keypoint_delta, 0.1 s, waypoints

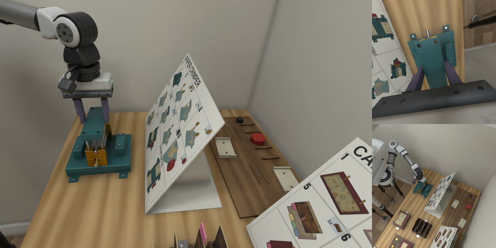R -222 336 488, 1 100 0, -98 1 -18, 49. Base. Camera 480, 4 57 82, 100 -7 0

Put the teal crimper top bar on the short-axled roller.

R501507500488500499510499502 B500499500
